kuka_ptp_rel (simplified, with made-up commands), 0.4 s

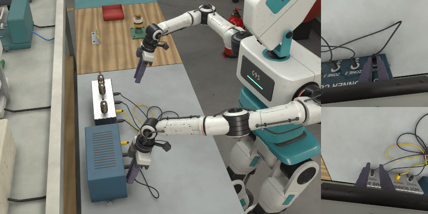R joints 81 94 -82 106 -99 72 -152, 432 -530 928, 33 -8 -94, 24 97 0, 29. L joints 92 -6 -119 38 105 -57 30, 678 -4 858, 33 -8 -94, 24 97 0, 15. Torso joints 346. Base. Camera 993 1015 2052, -32 -72 -62, -91 41 -1

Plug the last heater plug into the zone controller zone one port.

R: PTP_REL {A1 -0.01, A2 -0.07, A3 -0.01, A4 -0.08, A5 0.00, A6 0.00, A7 -0.01}
L: PTP_REL {A1 -0.96, A2 -1.22, A3 0.59, A4 -3.31, A5 0.43, A6 -0.72, A7 -2.09}
L: GRIP(29.5)
SET_base({forward -0.3, left 0.1, turn_left 0.03})
